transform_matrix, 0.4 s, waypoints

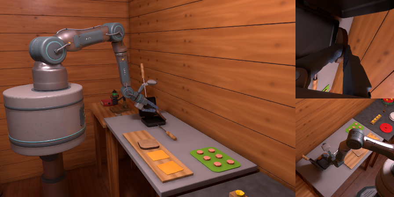R 628 355 104, 81 15 -56, 55 10 83, 7. Base. Camera 249 -1153 568, 20 95 -24, 98 -21 0
matrix: -0.180 0.555 0.812 0.628 0.984 0.104 0.147 0.355 -0.003 0.826 -0.564 0.104; gripper: 0.007
base: 0.000 0.000 0.000

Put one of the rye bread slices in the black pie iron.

matrix: -0.182 0.655 0.733 0.619 0.982 0.153 0.107 0.356 -0.042 0.740 -0.671 0.079; gripper: 0.008
